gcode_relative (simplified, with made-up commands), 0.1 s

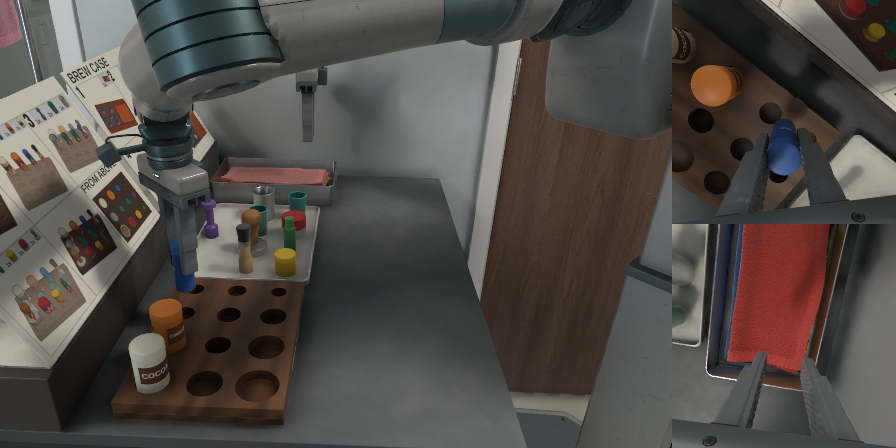R 732 103 143, 0 0 -100, 75 -66 0, 39. L 414 593 113, 0 1 -100, 100 7 0, 31. Base. Camera -319 894 571, 68 -57 -46, -64 -77 1

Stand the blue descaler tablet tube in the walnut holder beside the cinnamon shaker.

T2 G91 G1 X-1.4 Y0.8 Z-5.7 A0.0 B0.0 C0.0 S25.8
